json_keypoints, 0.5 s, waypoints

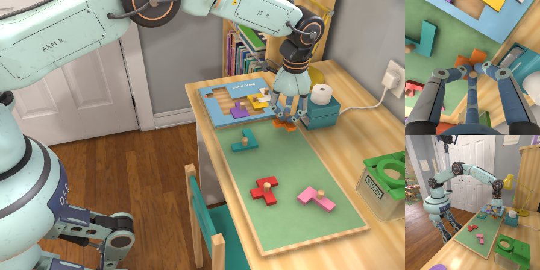R 637 100 75, 1 0 -100, 100 3 1, 7, tips 0 -10 145, 11 6 146, -11 6 146. Base. Camera 324 -545 641, 9 73 -68, 99 -16 -4
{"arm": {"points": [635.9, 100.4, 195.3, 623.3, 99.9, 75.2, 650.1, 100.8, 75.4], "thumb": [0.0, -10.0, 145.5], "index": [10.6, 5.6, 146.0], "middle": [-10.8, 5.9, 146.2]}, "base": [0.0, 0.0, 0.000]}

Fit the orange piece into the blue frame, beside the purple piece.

{"arm": {"points": [614.1, 118.2, 212.7, 606.1, 113.9, 92.6, 623.7, 123.3, 92.8], "thumb": [0.0, 4.5, 136.9], "index": [-9.4, -4.7, 132.3], "middle": [9.3, -5.4, 132.4]}, "base": [-0.1, 0.0, 0.000]}
